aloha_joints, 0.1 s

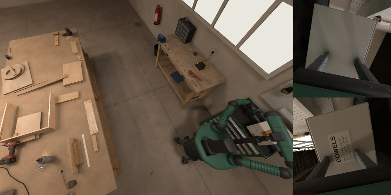R joints 39 44 27 78 66 95 -27, 558 -133 219, 5 100 -1, 0 -1 -100, 80. L joints 55 54 57 80 48 81 -19, 556 127 221, 5 -100 1, 1 1 100, 80. Torso joints 533. Base. Camera -968 142 1493, 14 43 -89, 97 -24 4
[0.955, 0.943, 0.996, 1.394, 0.833, 1.419, -0.340, 0.72, 0.687, 0.766, 0.478, 1.359, 1.146, 1.662, -0.474, 0.73, 0.533, 0.000, 0.000, 0.000]

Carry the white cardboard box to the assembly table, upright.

[0.954, 0.914, 1.013, 1.437, 0.847, 1.384, -0.350, 0.73, 0.678, 0.740, 0.496, 1.403, 1.171, 1.639, -0.488, 0.73, 0.534, -0.002, 0.000, -0.004]
